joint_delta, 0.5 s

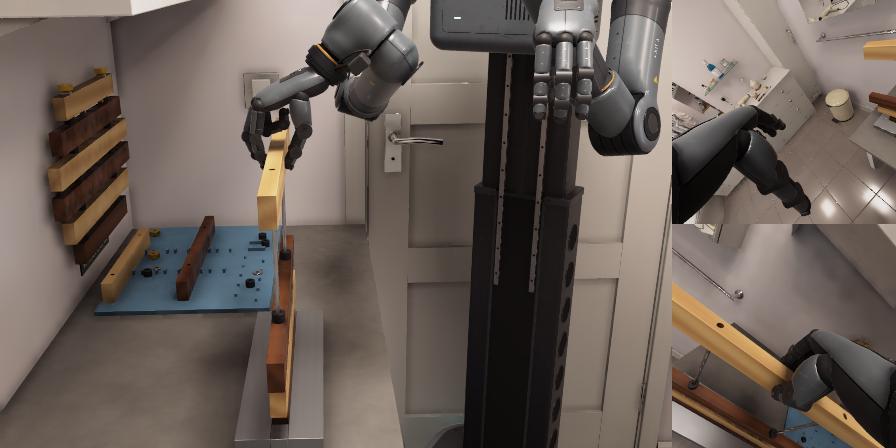R joints 32 3 -28 88 -26 -110 78, 605 -141 367, 5 -9 -99, 56 -82 11, 16, tips 17 30 124, 25 62 125, 6 63 124, -13 42 57. L joints 21 8 -12 128 -10 -115 30, 509 216 464, 0 0 -100, -94 -33 0, 96, tips 17 13 122, 29 -106 123, 6 -107 125, -18 -107 121. Torso joints 896. Camera 1424 490 627, -79 -51 -33, -54 84 -2

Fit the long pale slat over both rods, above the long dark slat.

R493499497496498509506485t503526490i499484494m500488494r500499500 L499500500501500500500500
